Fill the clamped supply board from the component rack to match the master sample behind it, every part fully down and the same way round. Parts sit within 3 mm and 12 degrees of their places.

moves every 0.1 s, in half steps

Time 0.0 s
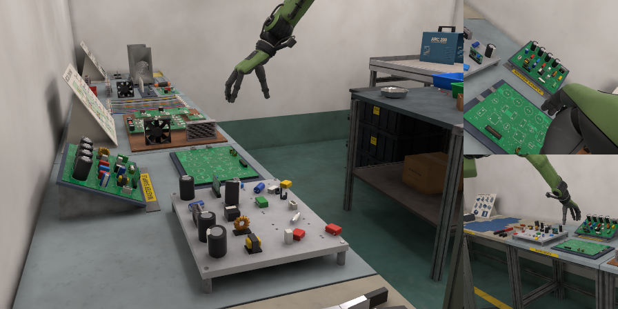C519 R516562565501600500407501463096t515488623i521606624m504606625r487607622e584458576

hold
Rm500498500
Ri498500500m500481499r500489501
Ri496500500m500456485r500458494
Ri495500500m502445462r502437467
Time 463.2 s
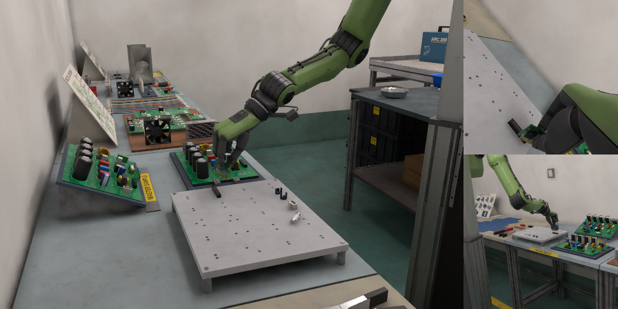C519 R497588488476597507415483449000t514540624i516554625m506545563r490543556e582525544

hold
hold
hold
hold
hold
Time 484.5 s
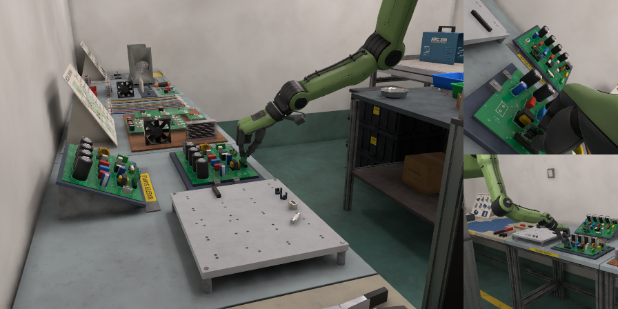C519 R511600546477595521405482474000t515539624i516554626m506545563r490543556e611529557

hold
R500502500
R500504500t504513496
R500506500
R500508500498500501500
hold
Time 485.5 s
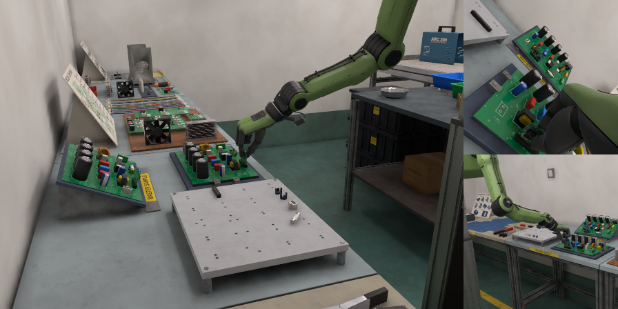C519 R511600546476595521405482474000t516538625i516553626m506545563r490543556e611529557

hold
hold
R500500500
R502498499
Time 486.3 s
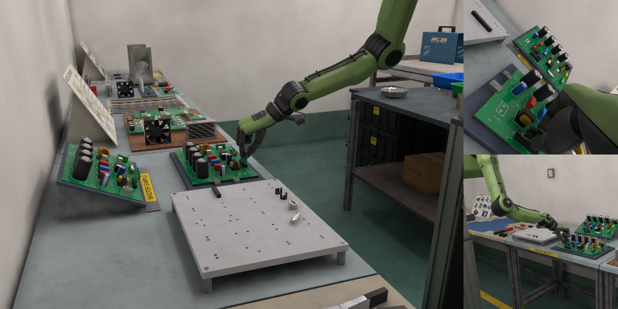C519 R511600546476595520405482474000t516538625i516554626m506545563r490543556e611529557

R501500496
R501500498
hold
hold
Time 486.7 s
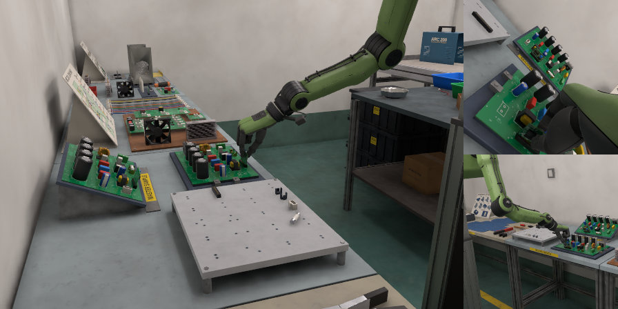C519 R511600546476595520405482474000t515538625i516554626m506545563r490543556e611529557

hold
R499500498
R501500496
R501502496
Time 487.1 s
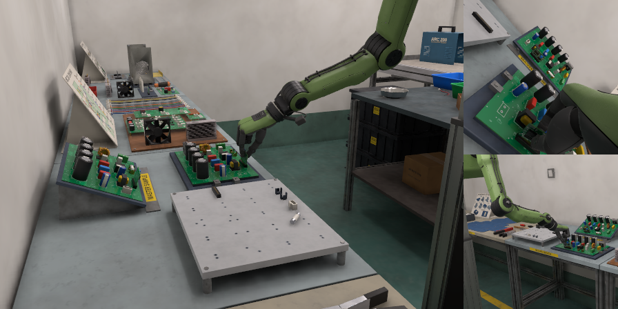C519 R511600545476595520405482474000t515539625i516554626m506545563r490543556e611529557

hold
hold
R500504500
hold
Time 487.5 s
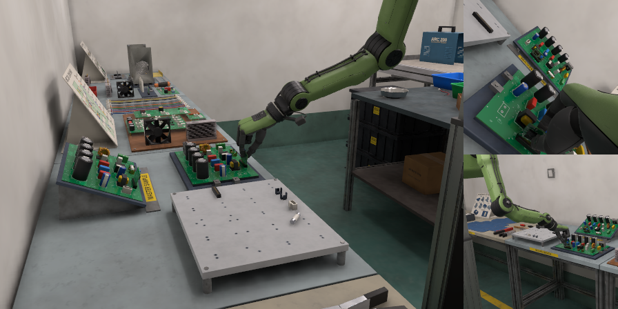C519 R511601545476595520405482474000t515539625i516554626m506545563r490543556e611529557

R500506500
hold
R500504500
hold
hold
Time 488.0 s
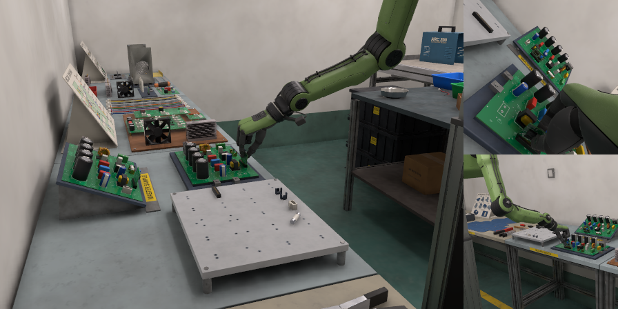C519 R511601545476595520405482474000t515539625i516554626m506545563r490543556e611529557

hold
hold
R499506502
hold
R499508504
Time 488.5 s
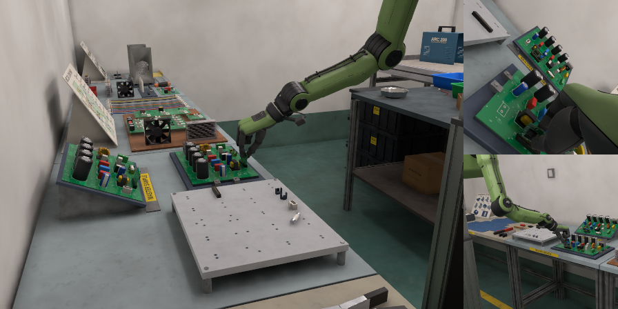C519 R511601545476595520405482474000t515539625i516554626m506545563r490543556e611529557

hold
R499508504
R499508504
hold
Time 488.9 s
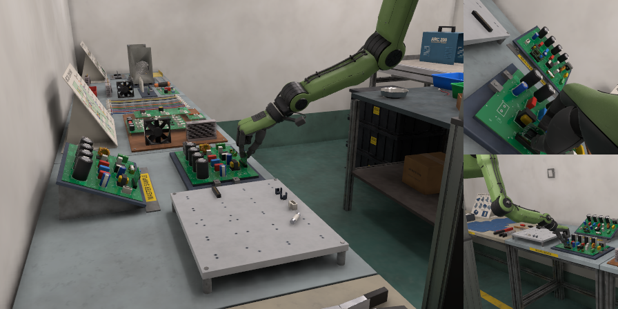C519 R511601546476595520405481474000t515539625i516554626m506545563r490543556e611529557

R500508506
hold
hold
hold
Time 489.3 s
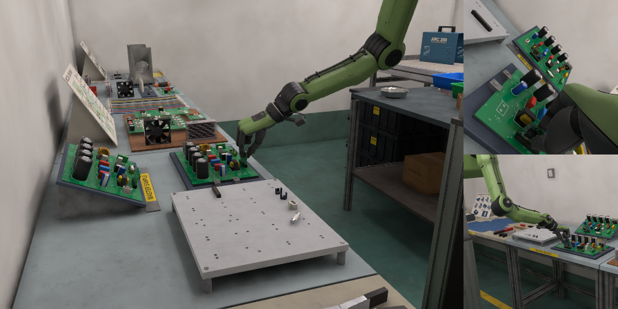C519 R511601546476595520405481474000t515539625i516554626m506545563r490543556e611529557

hold
R501508502
R501510502
hold
R501510504499502498500
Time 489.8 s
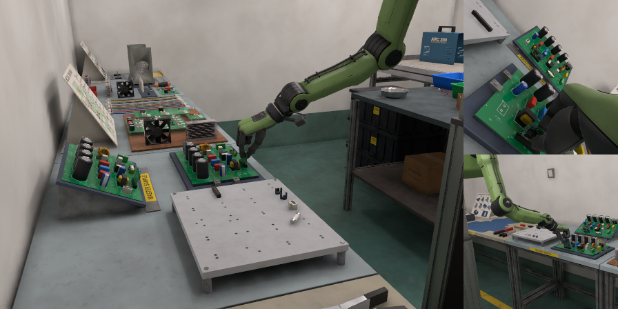C519 R511601546476595520405481474000t515539625i516554626m506545563r490543556e611529557

R501512504
hold
R501514504t505514495i503486494
R502514506
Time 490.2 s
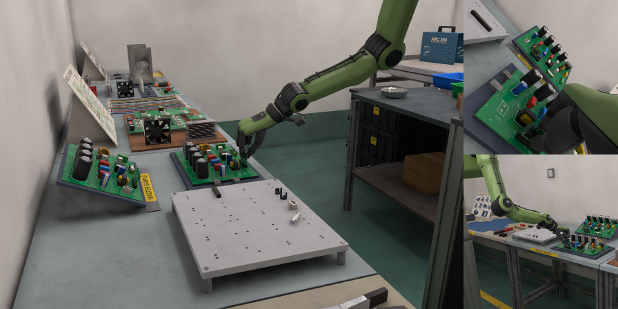C519 R511601546476595520405481475000t515539624i516554626m506545563r490543556e611529557

hold
R501514504
hold
hold
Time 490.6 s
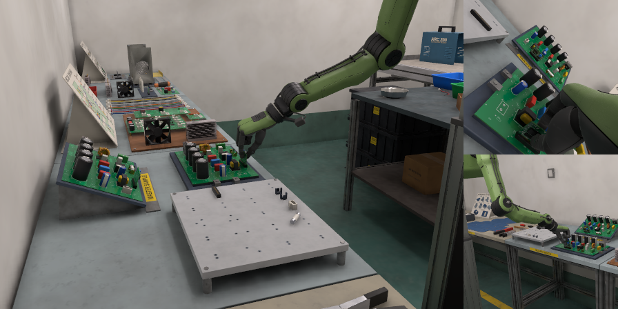C519 R511601546476595520405481475000t516540624i518554626m506545563r490543556e610529557

R501512504
R501510504
R499508504
R500506506
hold
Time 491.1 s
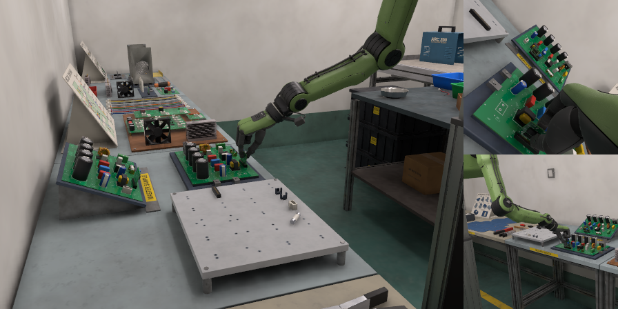C519 R511601546476595520405481475000t517539624i518554626m506545563r490543556e610529557

R499506504
hold
hold
R499504504
R497502505
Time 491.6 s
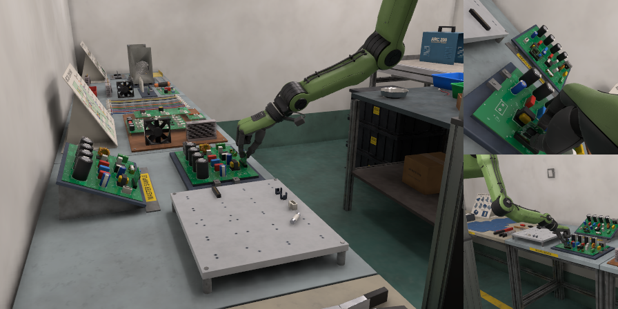C519 R511601547476595520405481475000t518539624i518554626m506545563r490543556e610529557

hold
R497500505
R500500506
hold
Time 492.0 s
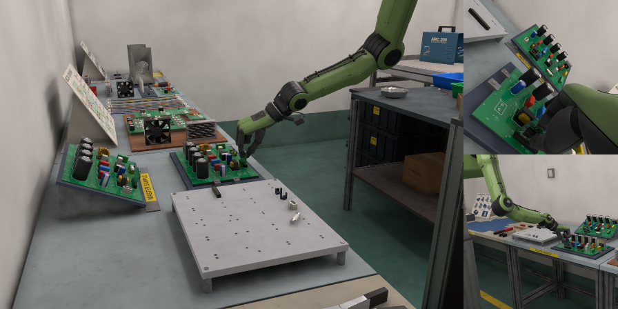C519 R511601547476595520405482475000t518539624i518554626m506545563r490543556e611529557

hold
hold
Rt502521491i502477489
Rt503528487i504470484
Rt504529486i505470483
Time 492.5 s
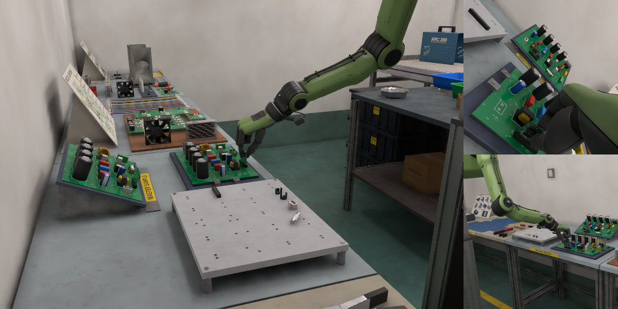C519 R511601547476595520405482475000t517539624i517554625m506545563r490543556e611529557

hold
Ri506471484
R497504505
R497508505
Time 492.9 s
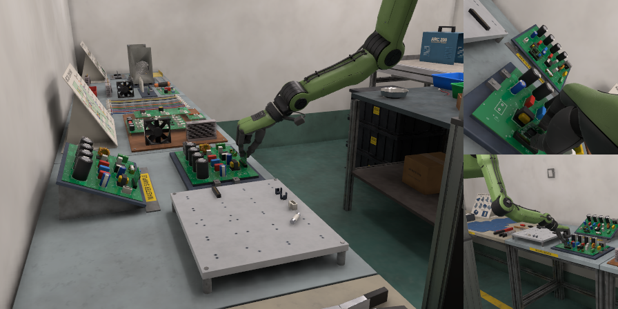C519 R511601547476595520405481475000t517539624i516553625m506545563r490543556e611529557

R499510504
R502512506
R500514506
R500516506
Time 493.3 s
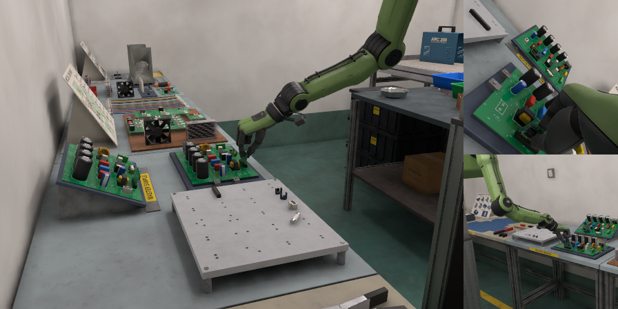C519 R511601547476595520405481475000t516540624i516553625m506545563r490543556e611529557

R500518506
R500520508
R500522508
R500524508501500498500
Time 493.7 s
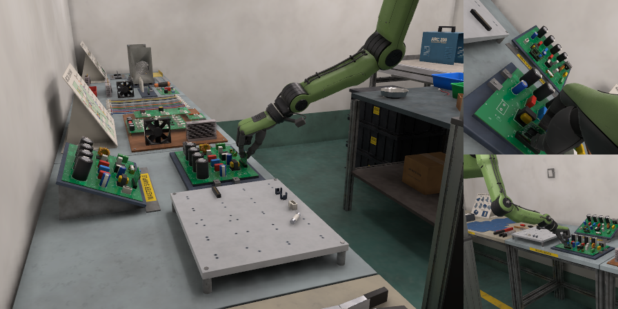C519 R511601546475595520405480475000t516540624i516554625m506545563r490543556e610529557

R500526508t503529485i506471484
R497504503499500498500
hold
hold
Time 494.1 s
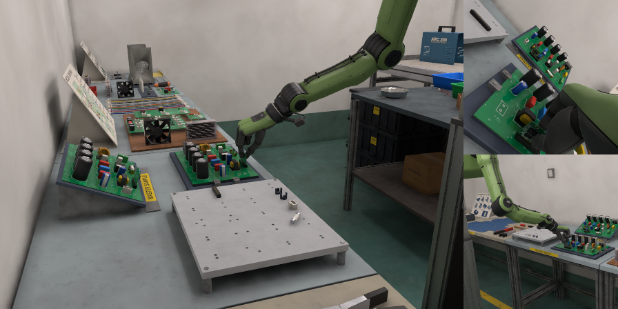C519 R511601546475595520405481475000t515540624i517554625m506545563r490543556e611529557

R499504502500500500500
hold
hold
Rt502520492i504480491
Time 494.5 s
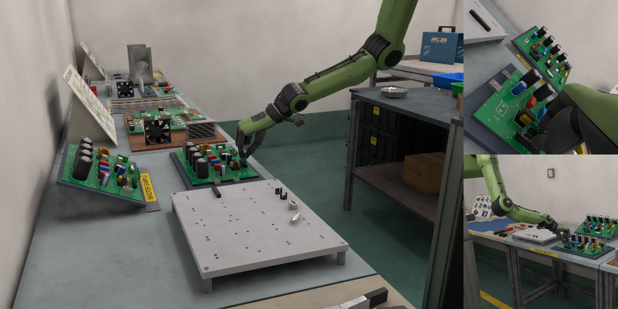C519 R511601546475595520405480475000t515540624i516554625m506545563r490543556e610529557

R499502504t501505499i501495499
R499500504t500499500i500501500
R499500502t500498500i500502500
R497496503t500497499i500503499
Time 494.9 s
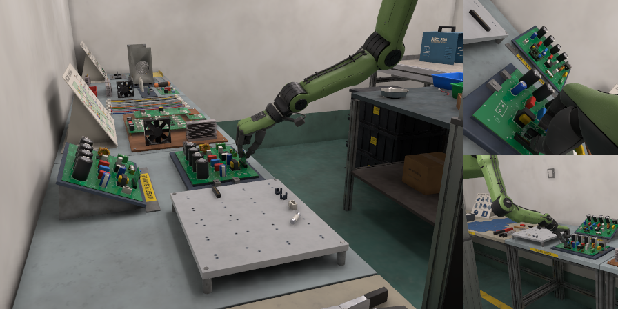C519 R511601546475595520405481475000t516537624i516556626m506545563r490543556e611529557

R497490503t499495500i499505500m500500501r500499501
R499484504t499494500i499506500m500498504r500498505
R502480506500500500500t499496500i499504500m500499503r500499505
R500480506m500499507r500499505
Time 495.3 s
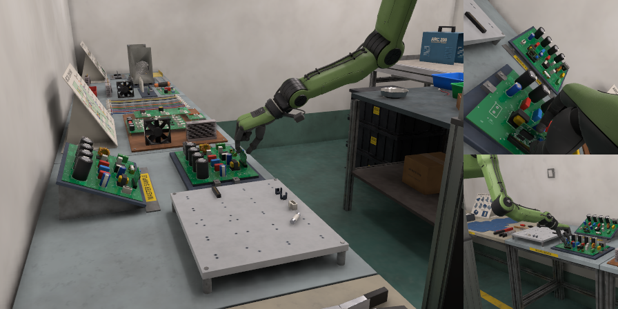C519 R510598547475595520405480475006t515532624i516562625m506544566r490542561e611528559

R498484507500500500500m500500505r500499505
Rm500500503r500499504
R499498502500500500500t501500501m500500502r500499503
Rm500500502
hold
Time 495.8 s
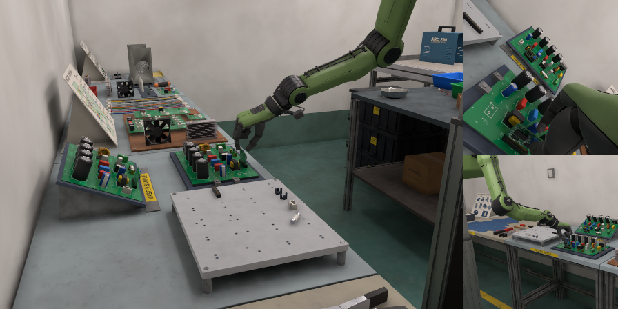C519 R510596548475595520405480475006t515531625i515562625m506543572r490540566e611527560

Rt500504500i500496500m500500503
R498502499t500506500
Ri501495500
R498502499t500505500i501495500
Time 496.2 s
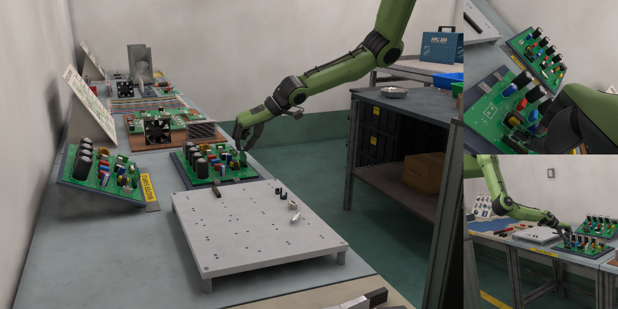C519 R510596548475595520405480475000t515537625i516558626m506543574r490540566e611527560

R500502500t500505500i501495500
R500504500t500500499i501495500
R500504500t500506498i500495498
Rt501508497i501492497m500500498r500500499
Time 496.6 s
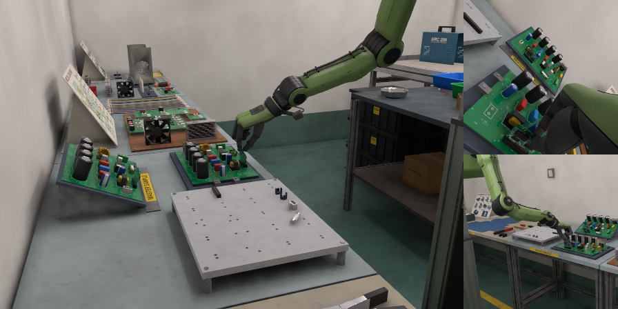C519 R510597548475595520405480475000t515538624i516554626m506543574r490540566e611527560

R500506500t501510497m500500497r500500498
R501508502t501508498
R501510504m500500498r500501498
R501512504
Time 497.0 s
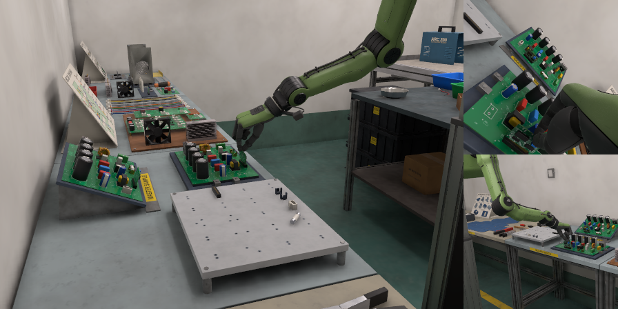C519 R510597548474594520405479475000t514543623i516554625m506543571r490541563e611527560

R500514506
R498502501500500500500
hold
R498504501
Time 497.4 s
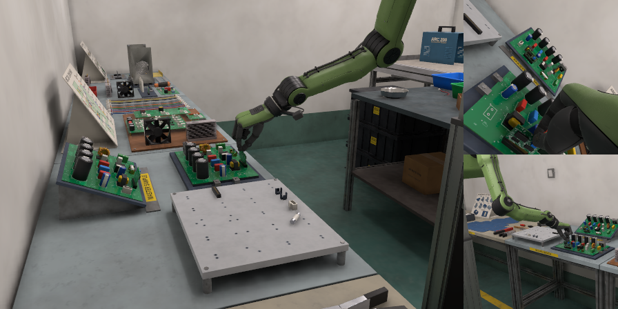C519 R509596548474594520405479475000t515542624i517553625m506543571r490541563e611527560

hold
hold
hold
R500504500
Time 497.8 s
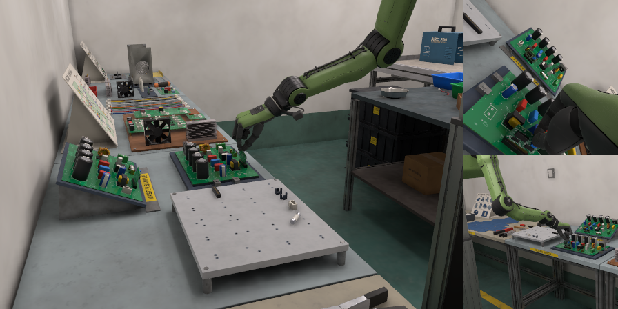C519 R509596548474594520405479475000t514542624i517553625m506543571r490541563e611527560

R500502500501500498500
R500498500
R499498496
R498498494
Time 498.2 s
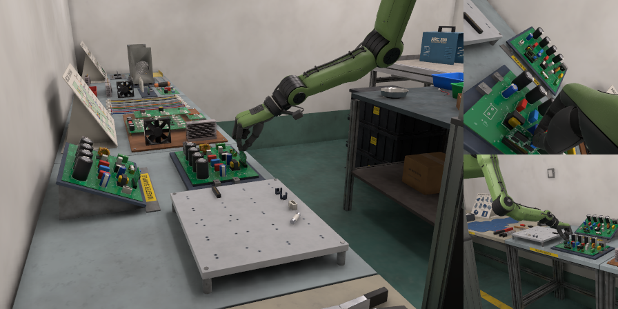C519 R509596548475595521405481475000t514542624i517552625m506543571r490541563e611527560

R498500492m500500499
hold
R499504496t502506498i501495498
Rt502507498i501494498r500500499
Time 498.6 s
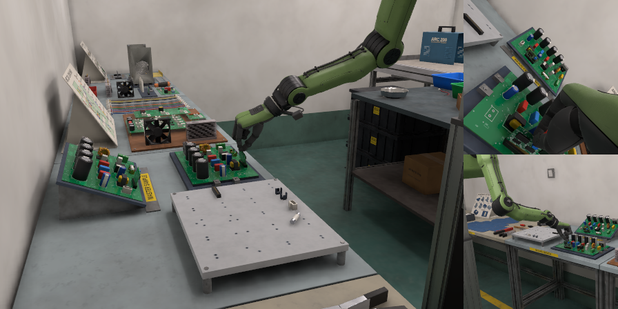C519 R509596547475595521405480475000t514542624i517551624m507543570r490541563e611528559

R499506498t502508497i501493497m500500499
R500508500t502509497i501492497r500500499
R503510503t503510496i502491496r500500499
R504510505t503511496i502491496m500500499r500500499
R504510507t503512495i502489495r500500499
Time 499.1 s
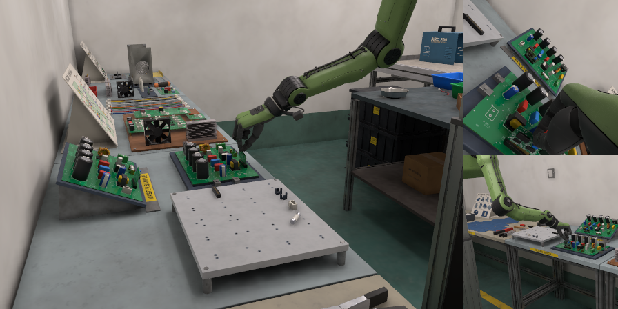C519 R509596547474594520405480475000t514543623i517550624m507543569r490541561e611528559

R504510507t503513495m500501498r500500499
Rt502514494i502487494
Rt502515494r500501499
R502510506t503516493i503486493m500500499r500501499
Rt503517493i503485493r500501499
Rt503518492i503484492m500500499r500500499
Rt503519492i503483492m500500499r500500499
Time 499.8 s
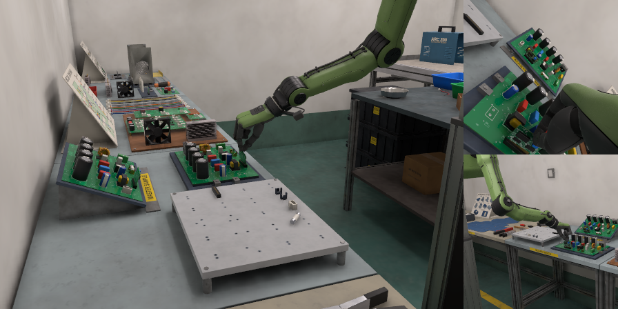C519 R510596547474594520405480475000t514543623i517550624m507544567r490542559e611528559

Rt503520491i503482491m500500499r500500499
R502506506t503521490i503480490m500500499r500500499
R503504503t503522489i503480489m500500499r500500499
R502500501t503523489i503479489m500500499
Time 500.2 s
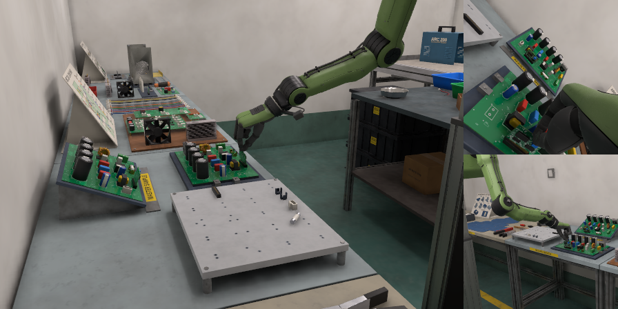C519 R510596547475595520405480475000t515544623i518550624m507544565r490542558e611527560

R502498501t504524488i504478488m500500499r500501499
Rm500500499
Rt507522489i504479488r500501499
Rt508522488i504479487m500501499
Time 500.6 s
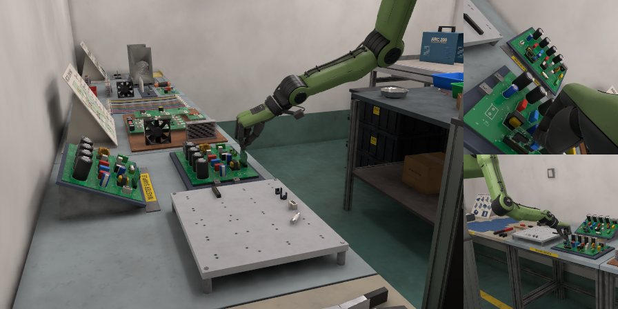C519 R510596548475595521405480475000t510547621i518546623m507544564r490543557e611527560

Rr500500499
Rt508522489i504479488
Rt507513494i502487493m500499502r500499502
Rt506496500i499504500m500499506r500499505
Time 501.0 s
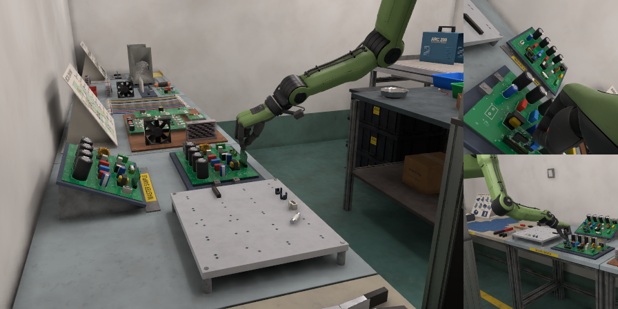C519 R510596548475595521405480475000t510547621i518546623m507545564r490543557e611527560

Rt505484503i497516502m500498508r500497507
R499500498t505484503i497517503m500499508r500498507
Rr500499505
hold
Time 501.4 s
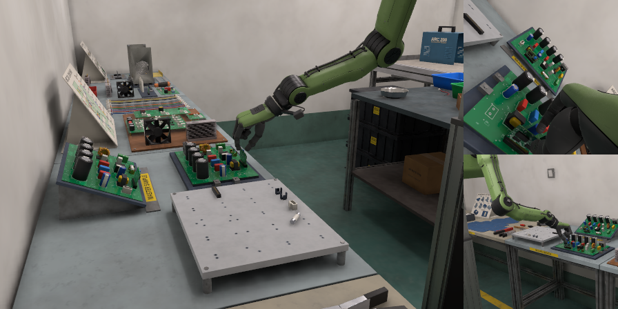C519 R510596547475595521405481475006t515532624i515562625m507543573r490540565e611527560

Ri500501500
hold
R497502497
R496502493
R496504493
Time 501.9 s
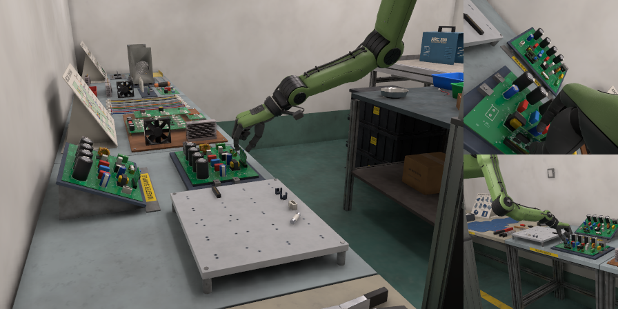C519 R510596547475595521405480475008t515530624i515563625m507543574r490540566e611528559

R499506496
R499508498
R502508499
R502506499
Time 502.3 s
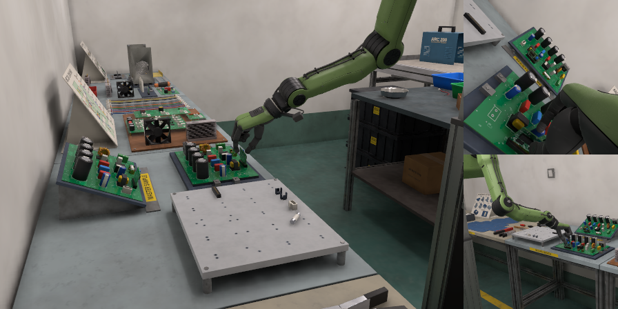C519 R509598546475595520405481475008t515530624i515563625m507543574r490540566e610528558

hold
R499502498
hold
hold
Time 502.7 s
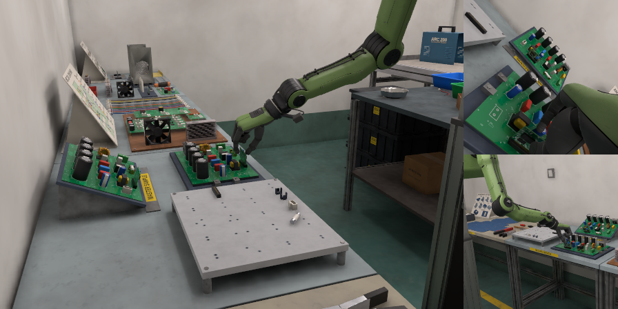C519 R509598546475595520405481475008t515530624i515563625m507543574r490540566e610528558

R500500500500500500500
Rt500502500i500498500
Rt500505500i500495500
R501500502
R502500501t500505500i500495500
R503500503t500504500i501495500
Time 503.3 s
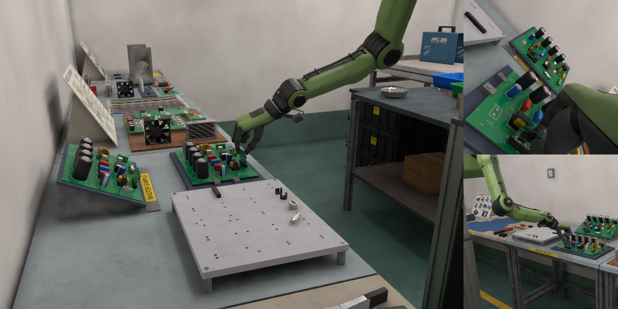C519 R510598546475595520405481475001t515535624i516558626m507543574r490540566e610528558

Rt500504500i501495500
R500502500t500505500i501495500
Rt500505498i500495498
R502500499t501511496i502489495m500500497r500500497
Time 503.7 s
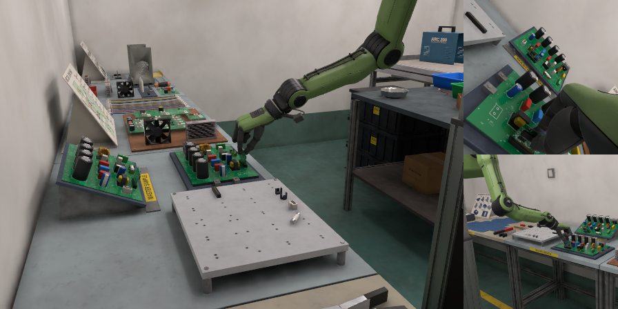C519 R510598547475595520405481475000t515538625i516555626m507543574r490540566e611528558

Rt502516493i503483492
Ri503484493m500500497r500500497
Rt503516494m500500497r500500497
R500498500m500500497
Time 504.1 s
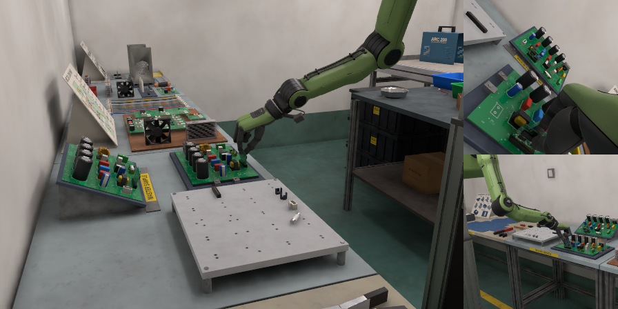C519 R510599547475595520405481475000t515539624i517554625m507543570r490540562e611528558

Rm500500497r500500497
hold
Rm500500497r500501497
R498500501498502501500
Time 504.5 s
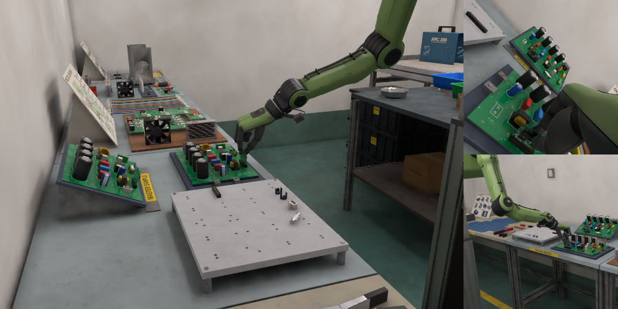C519 R510598547475595520405481475000t515539624i517554625m507543566r490541558e611528558

R498500501496504501500
R499498502494506500500m500501498r500501498
R499498502492506500500
R499498502492508500500
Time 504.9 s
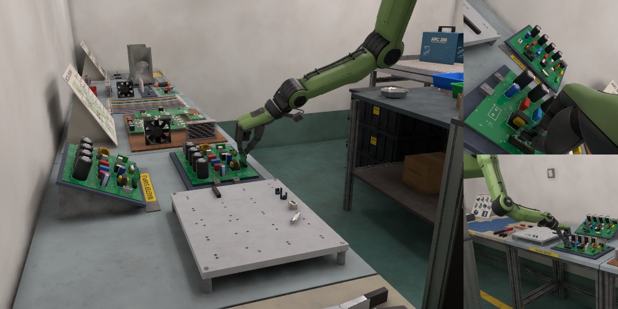C519 R510598547476596517404479480000t515539624i517554625m507544564r490542556e611528559

R499498504492506500500m500501498r500501499
R499498504494506502500
R501500504494504502500
R501500502
